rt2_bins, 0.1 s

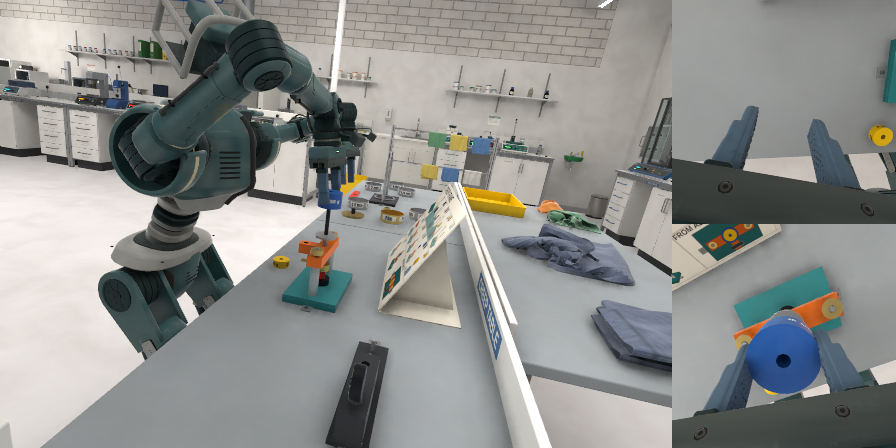R 366 -6 244, 18 -4 -98, -18 -98 0, 55. L 336 329 234, 16 -5 -99, -25 -97 0, 48. Base. Camera 571 -902 448, -19 94 -28, 97 23 11

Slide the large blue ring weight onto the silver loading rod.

0 128 128 128 128 128 128 156 128 128 128 128 128 128 144 128 128 128
